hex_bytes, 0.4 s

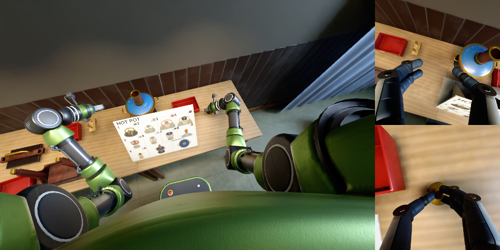R 166 871 549, -8 92 38, 98 0 20, 8, tips 0 -13 145, 12 12 146, -12 13 147. L -453 585 358, -27 82 51, 88 0 47, 58, tips 0 38 146, 12 -37 147, -12 -37 147. Base. Camera 907, 0 90 44, 100 0 0

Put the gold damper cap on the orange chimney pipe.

8BC7546D68167F97C9FFF8008008008008008008008008008008008008008008008AE800800800800800800800800800800800800
